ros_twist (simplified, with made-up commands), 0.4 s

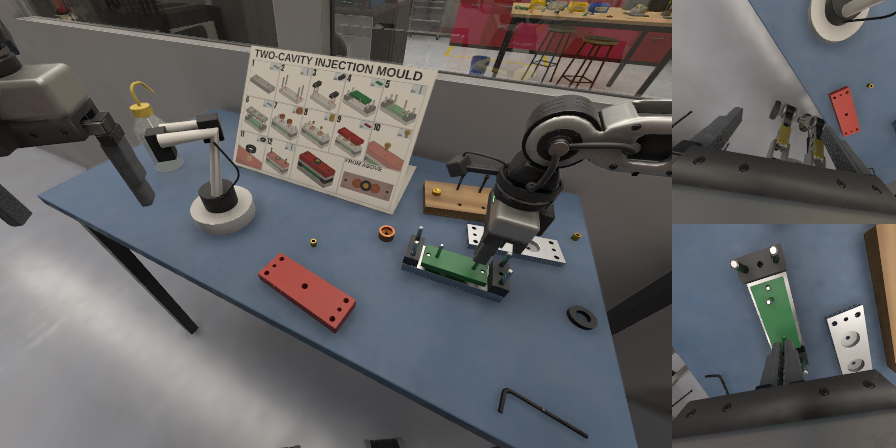R 371 -261 913, 0 0 -100, 86 -50 0, 4. L 350 250 1070, 0 0 -100, 20 -98 0, 110. Base. Camera 121 -5 1252, 70 -5 -71, -6 -100 0

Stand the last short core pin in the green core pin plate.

right_twist: {linear: {x: 0.000, y: 0.000, z: -0.033}, angular: {x: 0.00, y: 0.00, z: 0.00}}
right_gripper: {position: 0.000}
left_twist: {linear: {x: 0.000, y: 0.000, z: 0.000}, angular: {x: 0.00, y: 0.00, z: 0.00}}
left_gripper: {position: 0.110}
cmd_vel: {linear: {x: 0.000, y: 0.000}, angular: {z: 0.000}}
